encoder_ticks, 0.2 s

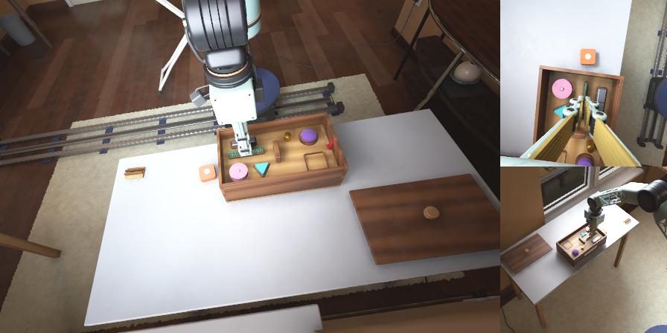R joints 3 58 79 0 43 89, 958 -42 844, 0 0 -100, -100 3 0, 3. Torso joints 160. Camera 1353 -27 1363, -54 -2 -84, 13 99 -10
2078,2708,2944,2052,2542,3056,3,160

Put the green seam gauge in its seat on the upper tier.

2078,2710,2945,2052,2538,3056,0,160
